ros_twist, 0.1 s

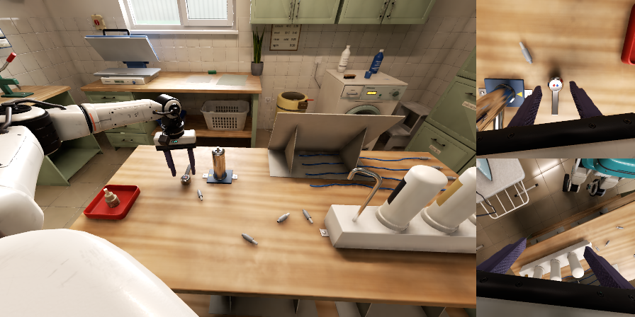R 418 -268 480, 0 0 -100, 0 100 0, 128. L 450 523 56, 0 0 -100, -68 73 0, 62. Head 35 38. Camera 140 50 531, 64 45 -62, 58 -82 0

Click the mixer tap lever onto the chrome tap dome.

right_twist: {linear: {x: 0.000, y: 0.000, z: 0.000}, angular: {x: 0.00, y: 0.00, z: 0.00}}
right_gripper: {position: 0.128}
left_twist: {linear: {x: 0.000, y: 0.002, z: -0.107}, angular: {x: 0.00, y: 0.00, z: 0.00}}
left_gripper: {position: 0.062}
head: {pan: 0.00, tilt: 0.00}
